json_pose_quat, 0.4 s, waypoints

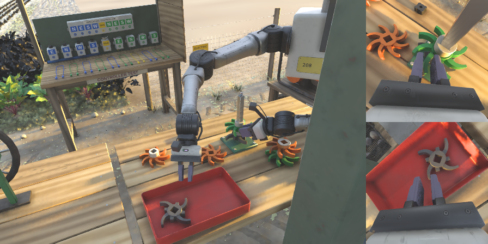R 752 -331 900, 62 22 -75, 34 -94 0, 18. L 414 -234 896, -17 -85 -50, -98 20 0, 18. Base. Camera 1286 -17 1491, -74 -43 -52, -46 88 -7
{"right": {"position": [0.752, -0.331, 0.900], "rotation": [0.060, -0.923, -0.162, -0.345], "gripper": 0.018}, "left": {"position": [0.414, -0.234, 0.896], "rotation": [0.389, 0.548, -0.669, 0.316], "gripper": 0.018}, "base": [0.000, 0.000, 0.000]}

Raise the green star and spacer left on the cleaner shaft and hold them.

{"right": {"position": [0.703, -0.392, 1.013], "gripper": 0.052}}
